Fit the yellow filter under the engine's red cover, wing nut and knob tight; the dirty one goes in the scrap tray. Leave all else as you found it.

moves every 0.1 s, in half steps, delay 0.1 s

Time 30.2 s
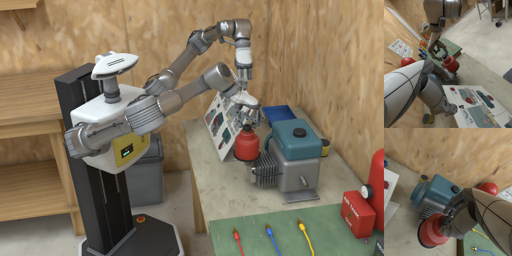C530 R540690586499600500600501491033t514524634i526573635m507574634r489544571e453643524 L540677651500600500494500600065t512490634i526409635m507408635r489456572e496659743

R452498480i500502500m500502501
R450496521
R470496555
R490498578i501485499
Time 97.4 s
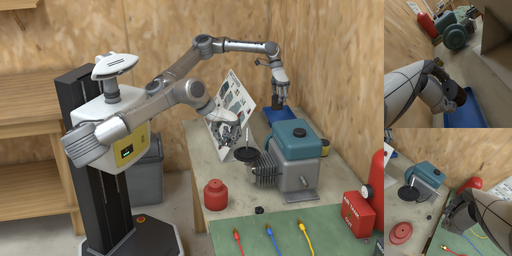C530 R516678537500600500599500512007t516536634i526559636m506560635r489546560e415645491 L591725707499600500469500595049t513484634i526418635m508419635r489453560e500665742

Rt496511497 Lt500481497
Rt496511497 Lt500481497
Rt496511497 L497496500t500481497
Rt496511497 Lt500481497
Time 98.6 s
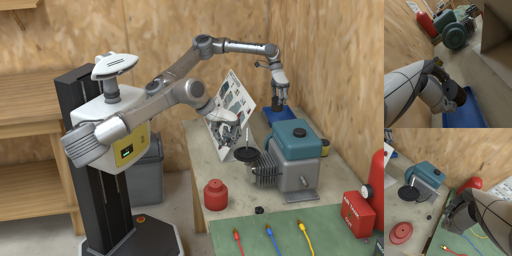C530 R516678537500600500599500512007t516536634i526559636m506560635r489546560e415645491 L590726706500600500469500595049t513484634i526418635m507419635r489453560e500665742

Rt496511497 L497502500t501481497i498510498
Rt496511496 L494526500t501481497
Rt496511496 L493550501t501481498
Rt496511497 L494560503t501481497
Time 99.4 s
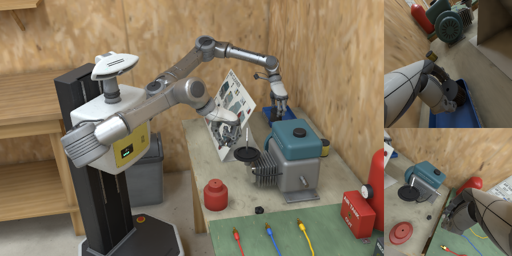C530 R516678537500600500599500512007t516536634i526559636m506560635r489546560e415645491 L590743707499600500469500595049t513484634i526418636m507419635r489453560e503667741

Rt496511496 Lt501482497
Rt496511496 Lt501481497
Rt496511497 Lt501481497
Rt496511497 Lt500487499i499507499m500506499
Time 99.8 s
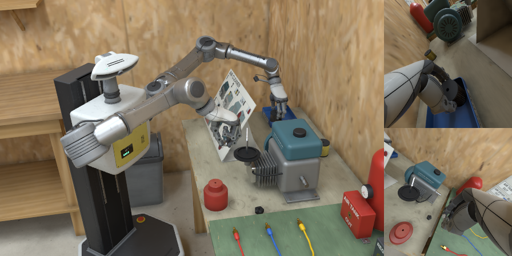C530 R516678537500600500599500512007t516536634i526559636m506560635r489546560e415645491 L590745707500600500469500595049t513484634i526418636m507419635r489453560e503668741

Rt496511497 Lt500496500i500502500m500502500
Rt496511497 Lt500501500i500499500m500499500
Rt496511497
Rt496511497 Li500499500m500499500
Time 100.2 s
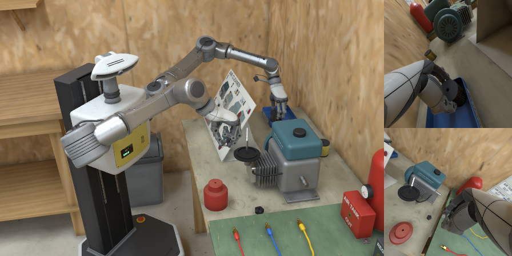C530 R516678537500600500599500512007t516536634i526559636m506560635r489546560e415645491 L590745707500600500469500595052t513486634i526417636m507417635r489453560e503668741

Rt496511496 Lt500501500i500499500m500499500
Rt496511496 Lt500503500i500497500m500497500
Rt496511496 Lt499506500i500492500m500492500r500502504
Rt496511497 Lt499507500i500491500m500491500r500503507
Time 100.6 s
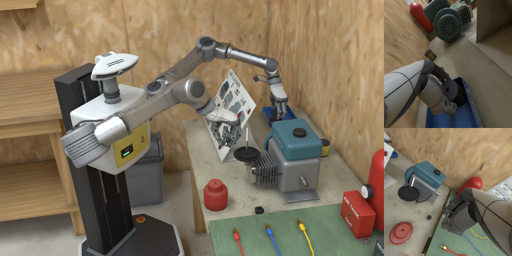C530 R516678537500600500599500512007t516536634i526559636m506560635r489546560e415645491 L590745707500600500469500595057t512488634i526414636m507415635r489454560e503668741

Rt496511497 Lt499503500r500503507
Rt496511497 Lr500501506
Rt496511497 Lr500500504
Rt496511497 L496492499
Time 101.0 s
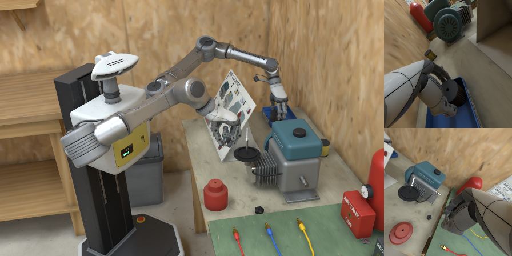C530 R516678537500600500599500512007t516536634i526559636m506560635r489546560e415645491 L590745707500600500469500595069t512492634i526406636m507407635r489457569e503668741

Rt496511496 L496470499r500500502
Rt496511496 L497448500r500500501
Rt496511496 L499428499
Rt496511497 L501418493
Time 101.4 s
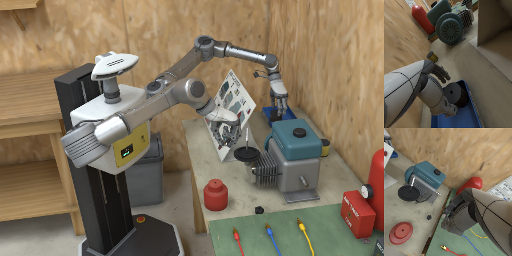C530 R516678537500600500599500512007t516536634i526559636m506560635r489546560e415645491 L590738707500600500469500595069t512492634i526406636m507407635r489457571e502667742

Rt496511497 L512426472500496500500
Rt496511497 L526444446500492500500
Rt496511497 L537470424500490500500
Rt496511497 L543490413500488500500e547490456
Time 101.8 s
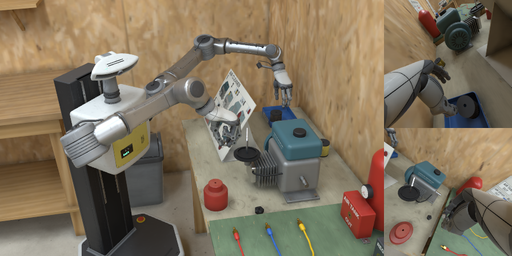C530 R516677537500600500599500512007t516536634i526559636m506560635r489546560e415645491 L594724699500600500466500594069t512492634i526406636m507407635r489457571e503665741

Rt496511496i499494497 L546498410500488500500e551490449
Rt496511496 L544494408500488497500e550490448
Rt496511497 L543496410500488497500
Rt496511497i498495498 L545496408500488497500
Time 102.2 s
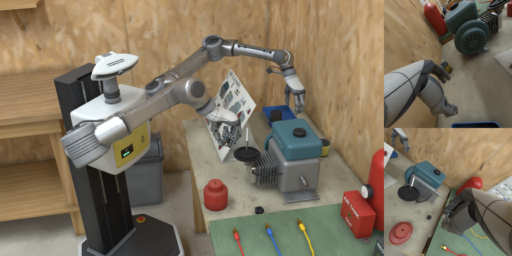C530 R516678537500600500599500512007t516536634i526559635m506560635r489546560e415645491 L604723679499600500457500590069t512492634i526406636m507407635r489457571e512663731

Rt496511497 L546500410500486497500
Rt496512496 L546498410499486499500
Rt496512496 L546498410499488499500e547496423
Rt496512496 L546498410500488497500
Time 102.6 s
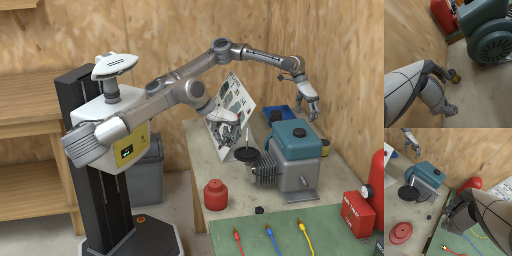C530 R516678537500600500599500512007t516536634i525559635m506560635r489546560e415645491 L614723660499600500449500586069t512492634i526406636m507407635r489457571e523663718

Rt496511497i499494498 L545496408500486497500
Rt496511497 L545500411500488497500
Rt496511497 L539518423501490499500
Rt496511496 L530536439501490499500
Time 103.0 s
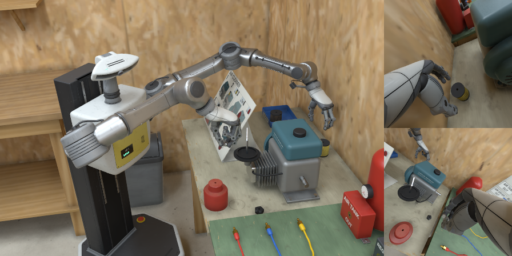C530 R516678537500600500599500512007t516536634i526559635m506560635r489546560e415645491 L624724640499600500441500581069t512492634i526406636m507407635r489457571e532663700

Rt496511496 L514544466500494497500e519520459
Rt496511496 L503542492e510516482
Rt496511497 L497524500
Rt496511497
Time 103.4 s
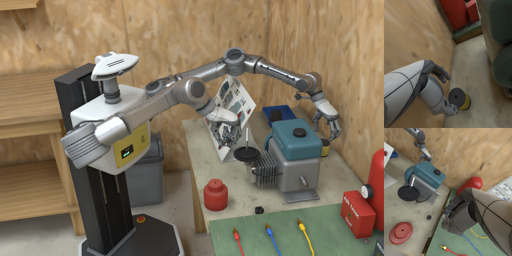C530 R516678537500600500599500512007t516536634i526559635m506560635r489546560e415645491 L628733634499600500439499579069t512492634i526406636m507407635r489457571e535667691

Rt496511497 L497498500
Rt496512497
Rt496512497
Rt496511496
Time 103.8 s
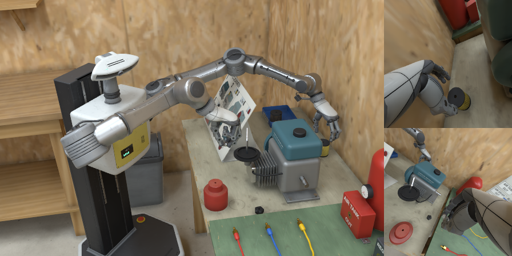C530 R516678537500600500599500512007t516536634i526559635m506560635r489546560e415645491 L628733634500600500439500579069t512492634i526406636m507407635r489457571e536667691

Rt496511496
Rt496511496
Rt496511497 L497508500
Rt496511497 L497524503
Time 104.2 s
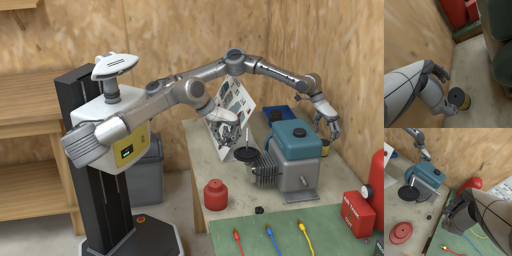C530 R516678537500600500599500512007t516536634i526559635m506560635r489546560e415645491 L628733634500600500439500579069t512492634i526406636m507407635r489457571e536667691

Rt496511497 L499536504
Rt496512497 L497540503
Rt496512496 L496536501
Rt496512496 L496532501
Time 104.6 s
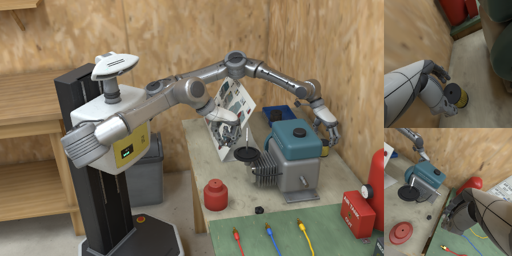C530 R516678537500600500599500512007t516536634i526559635m506560635r489546560e415645491 L628742635500600500439500579069t512492634i526406636m507407635r489457571e536671692

Rt496511496 L497520500
Rt496511497
Rt496511497
Rt496511497
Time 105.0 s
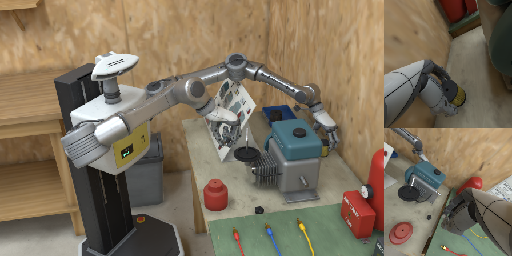C530 R516678537500600500599500512007t516536634i526559635m506560635r489546560e415645491 L628746635500600500439500579069t512492634i526406636m507407635r489457571e537673692

Rt496512496 Lt500501500i500499500
Rt496512496 Lt500497500i500503500m500504500
Rt496511496 Li500504500m500505500
Rt496511496 Lt501497500m500505500
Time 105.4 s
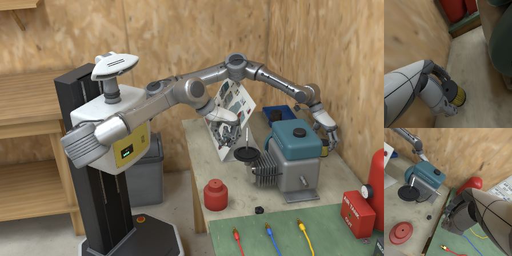C530 R516678537500600500599500512007t516536634i526559635m506560635r489546560e415645491 L628746635500600500439500579066t512491634i526408636m507409635r489457571e537673692

Rt496511497 Lt501497500i500504500m500505500
Rt496511497 Lt501497500i500504500m500505500
Rt496511497 Lt501496500i500505500m500505500
Rt496512496 Lt501496500i500505500m500505500
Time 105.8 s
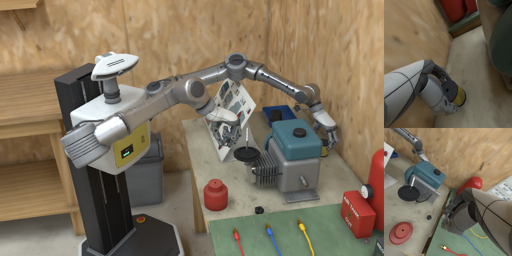C530 R516678537500600500599500512007t516536634i526559635m506560635r489546560e415645491 L628746635500600500439500579057t512487634i526413636m507415635r489457571e537673692

Rt496512496 Lt500501500i500505500m500501500
Rt496511496 Lt500501500i500506500
Rt496511497 Li500506500
Rt496511497 Lt501493499i499502499m500503499
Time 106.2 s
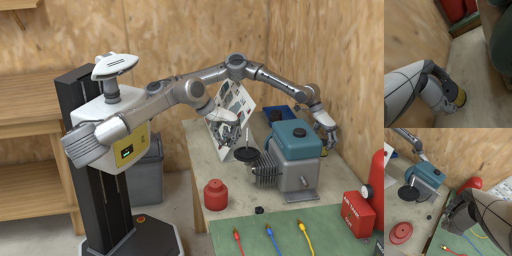C530 R516678537500600500599500512007t516536634i526559635m506560635r489546560e415645491 L628746635500600500439500579054t512488634i526419636m507417636r489457571e537673692

Rt496511497 Lt501485499i499503499m500506499r500500497
Rt496512496 Lt502479498i499507499m500509498
Rt496512496 Lt501482498i499509499r500500497
Rt496511496 L497494500t501482497i499511498m499511497r500500497
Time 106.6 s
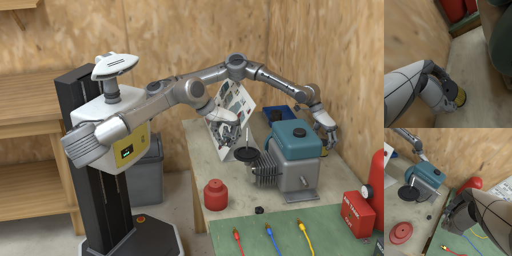C530 R516678537500600500599500512007t516536634i526559635m506560635r489546560e415645491 L628746635500600500439500579051t513485634i526418636m507418635r489457568e537673692

Rt496511496 L497490500t501482497r500500497
Rt496511496 L496476499t501482497r500500497
Rt496511497 L496458499t501481498i499509499m500509498r500499497e499482490
Rt496511497 L497430500t501481498r500499497
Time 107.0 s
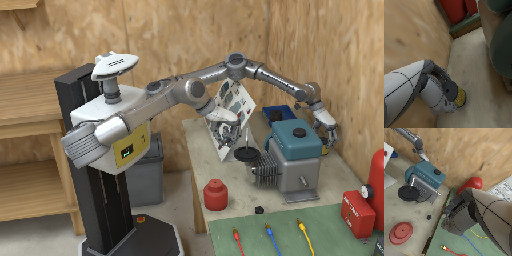C530 R516678537500600500599500512007t516536634i526559635m506560635r489546560e415645491 L628743635500600500439500579050t513486634i526419635m506419635r489457565e537672692

Rt496511497 L497406500t501481497r500499497
Rt496511496 L496392499t501481497r500499498
Rt496511496 L496390499t501481497e492464480
Rt496511496 L496388499t501481497r500498499e493462473
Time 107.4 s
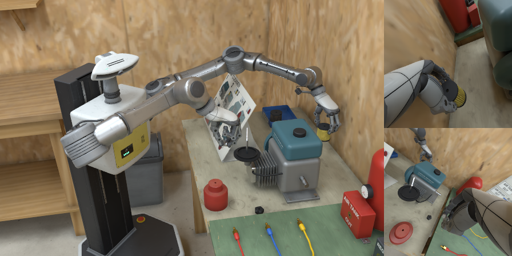C530 R516678537500600500599500512007t516536634i526559635m506560635r489546560e415645491 L628723635500600500439500579050t513485634i526419636m507418635r489455561e535665692

Rt496511497 L494390497t501481497e496468470
Rt496511497 L489390494500502500500t501481497e496468467
Rt496511497 L483392491t501481497
Rt496511497 L470396484500506500500t500481497
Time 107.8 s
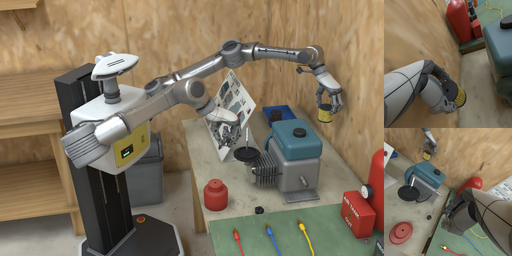C530 R516678537500600500599500512007t516536634i526559635m506560635r489546560e415645491 L627699634500600499439500579050t513485634i526419636m507418635r489453560e533656688

Rt496511497 L454402476501508501500t500481497
Rt496511497 L439416467503510500500t500481497
Rt496511496 L427430460501514499500t500481497e476460513
Rt496511496 L415448454500518500500t500481497e474464520
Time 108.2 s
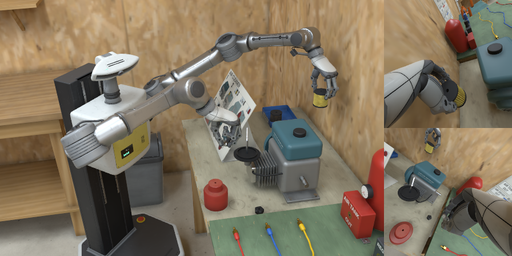C530 R516678537500600500599500512007t516536634i526559635m506560635r489546560e415645491 L617680629500600500444500583050t513485634i526419636m507418635r489453560e529648688

Rt496511496 L408466450499518501500t500481497e477474525
Rt496511497 L406482447499518501500t500481497e480482525
Rt496511497 L404492446500518503500t500481497e483486520
Rt496511497 L401496446500520503500t500481497e486488517
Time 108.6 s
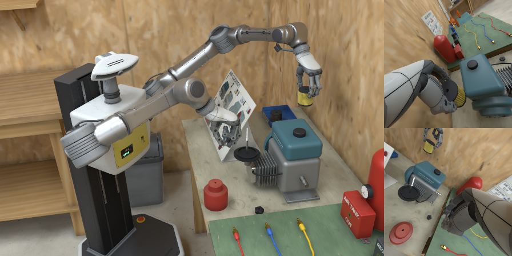C530 R516678537500600500599500512007t516536634i526559635m506560635r489546560e415645491 L598674618501600500456500590050t513485634i526419636m507418635r489453560e523641695

Rt496511497 L401498446499520501500t500481497e489490511
Rt496511497 L403500447499518501500t500481497e490490507
Rt496511496 L403500444499518501500t500481497e493490499
Rt496511496 L403500444499520501500t500481497e494488494
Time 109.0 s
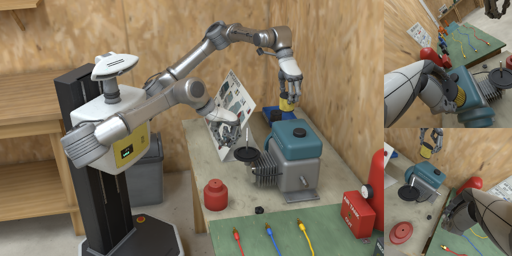C530 R516678537500600500599500512007t516536634i526559635m506560635r489546560e415645491 L577673606501600500469500595050t513485634i526419636m507418635r489453560e519638700

Rt496511496 L401500446499520501500t500481497
Rt496511497 L401498446500520503500t500481497
Rt496511497 L404498446500520503500t500481497
Rt496511497 L406504447499518501500t500481497e499484476
